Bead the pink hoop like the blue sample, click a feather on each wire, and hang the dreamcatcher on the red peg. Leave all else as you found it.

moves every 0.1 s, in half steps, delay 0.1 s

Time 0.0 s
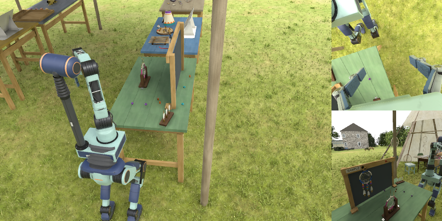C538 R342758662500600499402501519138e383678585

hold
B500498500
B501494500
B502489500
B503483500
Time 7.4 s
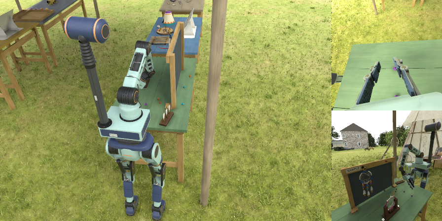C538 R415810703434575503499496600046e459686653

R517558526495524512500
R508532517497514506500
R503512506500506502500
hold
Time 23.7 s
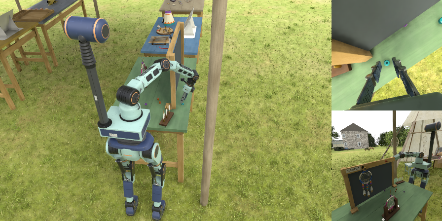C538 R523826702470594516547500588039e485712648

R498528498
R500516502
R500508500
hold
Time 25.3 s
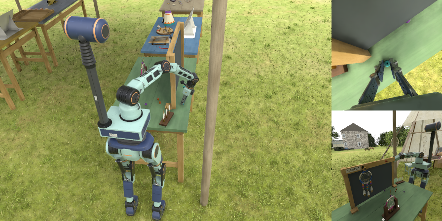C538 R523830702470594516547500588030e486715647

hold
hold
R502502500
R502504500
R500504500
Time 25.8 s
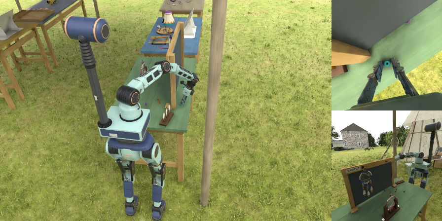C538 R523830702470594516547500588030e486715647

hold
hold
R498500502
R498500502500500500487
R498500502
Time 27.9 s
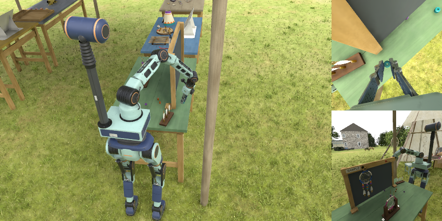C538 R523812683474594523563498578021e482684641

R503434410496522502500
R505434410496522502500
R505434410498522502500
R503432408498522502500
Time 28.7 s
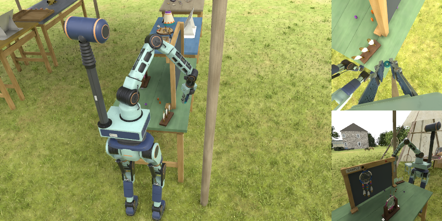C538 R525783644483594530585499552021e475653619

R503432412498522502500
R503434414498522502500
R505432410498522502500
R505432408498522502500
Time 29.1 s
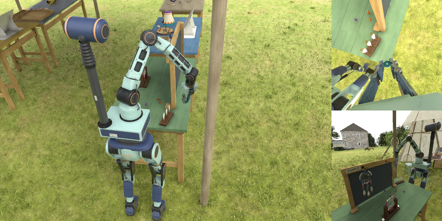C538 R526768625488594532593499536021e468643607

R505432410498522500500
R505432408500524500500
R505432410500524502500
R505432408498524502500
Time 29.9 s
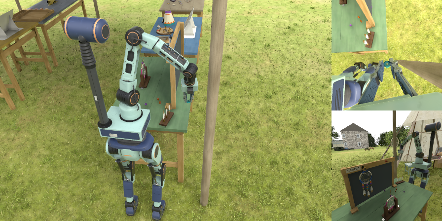C538 R528739586500594534600499502021e452631581

R505432410500524502500
R505432410498522500500
R503436414498520500500
R503452434500516500500
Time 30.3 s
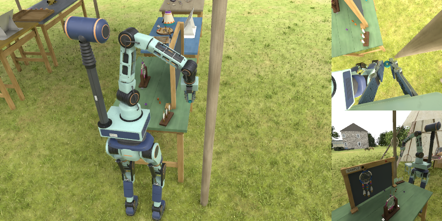C538 R528724566506594534599499485021e447630574

R504466456500512502500
R502484478
R501496494498502500500
hold
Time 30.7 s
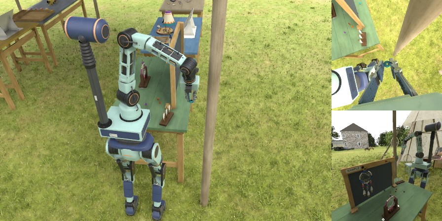C538 R529718558507594533597500478021e448630573

hold
hold
B499498498
B498495495
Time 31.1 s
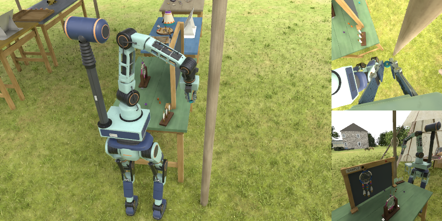C538 R529718558508594533597500477021e448630573

B497491491
B496487488
B495483484
B494479481
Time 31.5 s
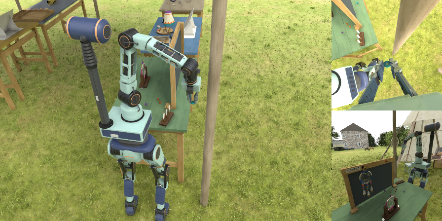C538 R533718553509594533597500474021e453630570

B493476478
B491473475
B490471473
B490469471
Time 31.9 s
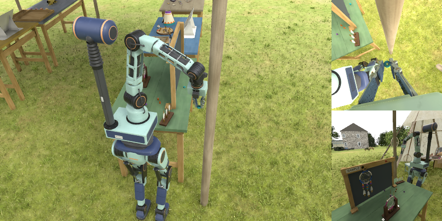C538 R542718541511594532595500468021e463630562

B489467469
B488465467
B488464466
B488463465
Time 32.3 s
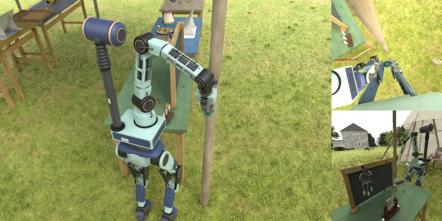C538 R552718522514594531591500459021e477630551

B487463464
B487462464
B487462464
B488463465
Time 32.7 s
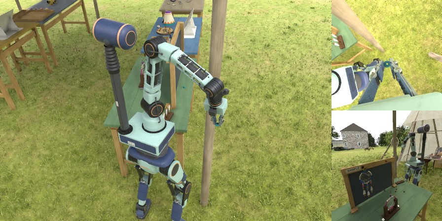C538 R562718501518594529586500449021e490630538

B488464465
B488464467
B489466469
B490469471
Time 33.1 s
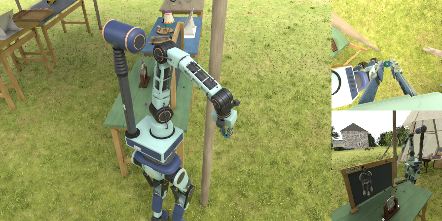C538 R569718479520594527580500441021e501630524

B491472473
B492475476
B493477478
B493480481
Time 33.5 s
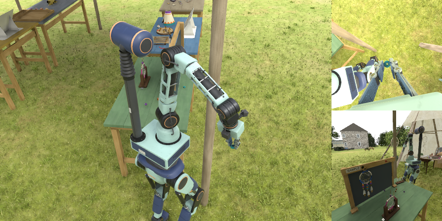C538 R573718463523594525575500434021e508630513

B495484485
B496488489
B498492492
B499495496
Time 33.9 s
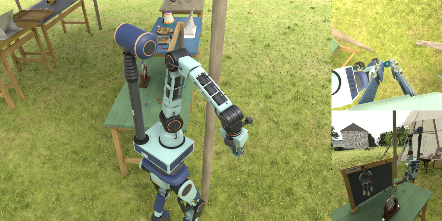C538 R574718454523594524573500431021e511630508

hold
hold
hold
hold
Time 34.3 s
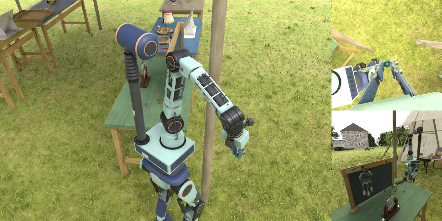C538 R574718453524594524572500431021e512630507

hold
hold
B500499502
B500497504
B500496506
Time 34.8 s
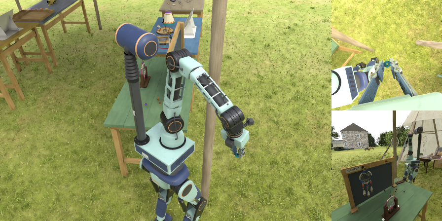C538 R575718453524594524573500431021e512630507

B500494508
B500493510
B500492513
B500490515
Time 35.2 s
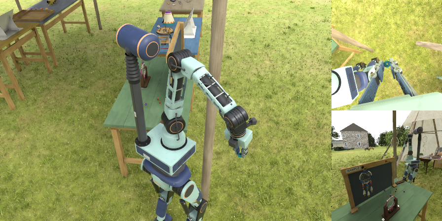C538 R579718454523594525575500434021e514630506

B500489517
B500487519
B500486521
B500485522
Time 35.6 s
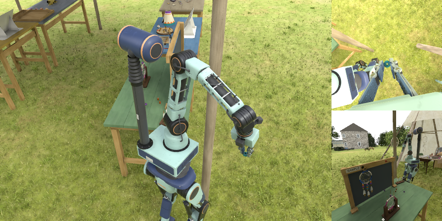C538 R585718455521594526578500437021e517630504

B500484524
B500482527
B500481529
B500479531
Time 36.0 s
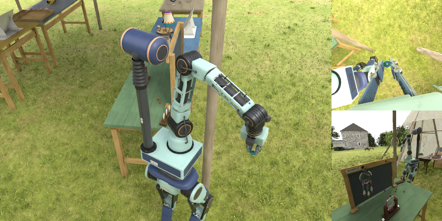C538 R595718457519594528583500444021e524630500

B501478533
B501477534
B500476536
B500475537
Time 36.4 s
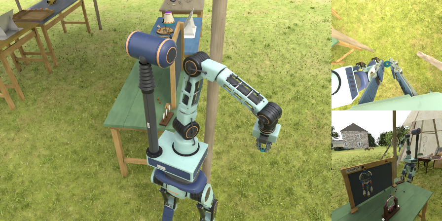C538 R608718461516594530588500453021e533630496

B501474539
B501473541
B501472543
B501471544
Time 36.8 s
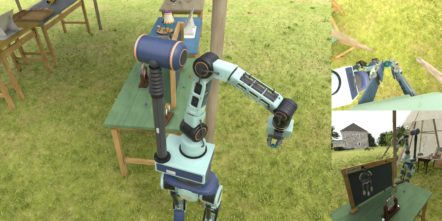C538 R622718468512594531594500465021e543630494

B501469546
B500469547
B500468548
B501466550
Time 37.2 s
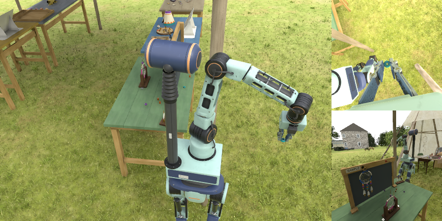C538 R637718478508594533598500478021e555630492

B502465551
B502465553
B501465553
B501464554
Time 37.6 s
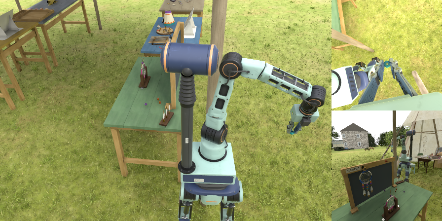C538 R652718491502594534600500494021e569630492

B501463555
B501462557
B501462557
B502461558
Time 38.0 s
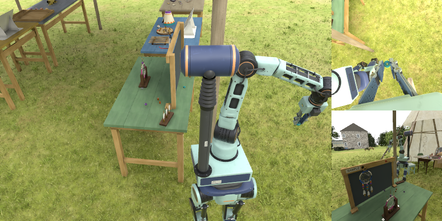C538 R665718508496594534599500511021e583630494

B502461558
B502461559
B501461559
B501459561
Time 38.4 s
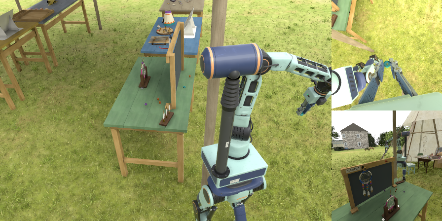C538 R676718528491594532596500529021e598630500

B502459561
B502460561
B502460561
B502459562
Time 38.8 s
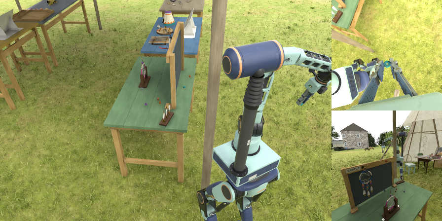C538 R683718550485594530589500546021e611630508

B502458562
B501459562
B501459561
B502458562
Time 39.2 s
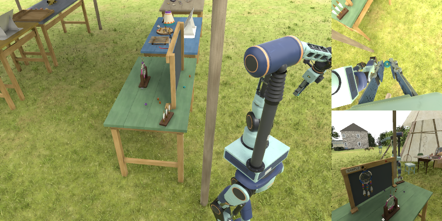C538 R686718573479594527578500562021e624630519

B502459561
B502459562
B501459562
B501460560
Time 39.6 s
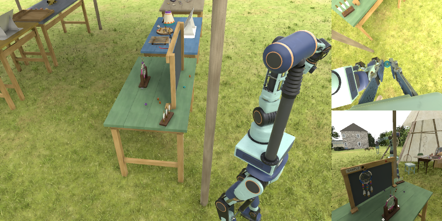C538 R685718597475594522566500575021e633630531

B502460561
B502461559
B502461558
B501461558
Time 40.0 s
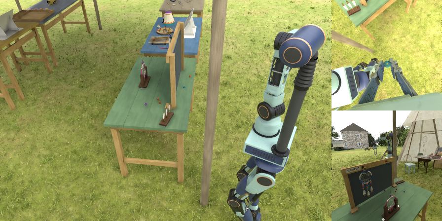C538 R680718616472594518553500585021e639630542

B501462557
B501463556
B502463556
B501463555
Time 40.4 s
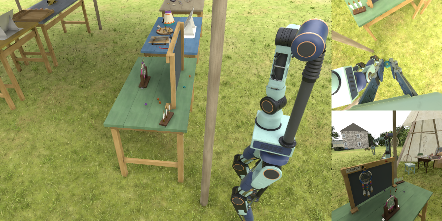C538 R670718638469594512535500594021e645630559

B501464554
B501465553
B501466551
B501466550
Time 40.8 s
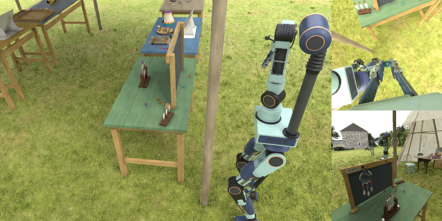C538 R659718655467594507520500598021e647630573

B501468548
B501468548
B501470545
B501470544
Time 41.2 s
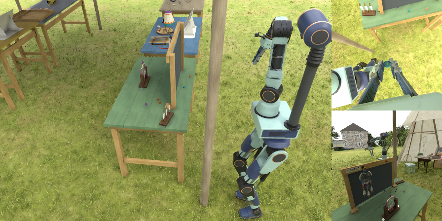C538 R647718669466594502505500600021e646630586

B501471543
B500472542
B500474540
B501475538
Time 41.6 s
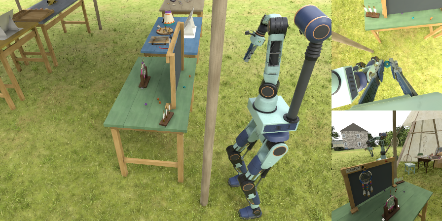C538 R634718679466594498492500600021e645630597

B501476536
B500477534
B500478533
B500479531
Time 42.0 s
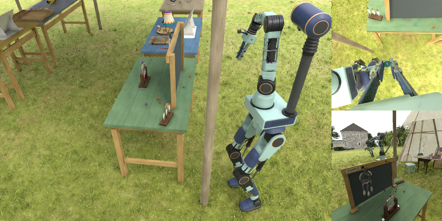C538 R623718686467594494482500598021e642630605

B500480529
B500482527
B500484525
B500485523
